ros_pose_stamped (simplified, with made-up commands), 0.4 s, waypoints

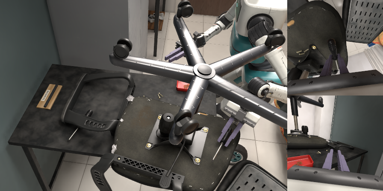R 454 169 828, 59 81 0, 81 -59 0, 18. L 153 684 863, 30 40 -87, -91 39 -14, 21. Base. Camera 338 1448 1845, 13 -69 -72, -98 -21 2
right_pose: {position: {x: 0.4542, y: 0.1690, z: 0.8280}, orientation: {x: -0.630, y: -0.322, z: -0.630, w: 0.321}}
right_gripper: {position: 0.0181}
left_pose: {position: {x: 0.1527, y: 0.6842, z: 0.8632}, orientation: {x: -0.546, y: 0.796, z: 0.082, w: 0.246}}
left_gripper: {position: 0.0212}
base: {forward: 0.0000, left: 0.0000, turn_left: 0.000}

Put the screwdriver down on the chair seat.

right_pose: {position: {x: 0.4542, y: 0.1691, z: 0.8279}, orientation: {x: -0.629, y: -0.325, z: -0.628, w: 0.324}}
left_pose: {position: {x: 0.1714, y: 0.6742, z: 0.8550}, orientation: {x: -0.551, y: 0.804, z: 0.127, w: 0.184}}
left_gripper: {position: 0.0000}
